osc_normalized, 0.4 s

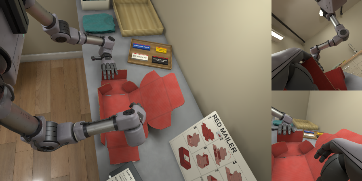R 451 -74 132, -20 42 -89, 63 75 21, 68, tips 15 5 125, 24 88 125, 5 88 125, -14 88 122, -36 87 110. L 375 193 79, 1 -86 -50, 0 50 -86, 96, tips 15 12 123, 26 -106 124, 5 -106 126, -16 -106 122, -39 -101 104. Base. Camera 296 -537 986, 20 56 -80, 98 -18 12

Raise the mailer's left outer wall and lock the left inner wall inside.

[-0.005, 0.070, 0.001, 0.000, 0.000, 0.000, -0.40, 0.000, 0.000, 0.000, 0.000, 0.000, 0.000, 0.000, 0.000, 0.000, 0.000, 0.000, 0.000, 0.000, 0.000, 0.000, -0.003, 0.069, 0.000, -0.002, 0.000, -0.013, -1.00, 0.000, 0.000, 0.000, 0.000, 0.000, 0.000, 0.000, 0.000, 0.000, 0.000, 0.000, 0.000, 0.000, 0.000, 0.000, 0.005, -0.087, 0.000]
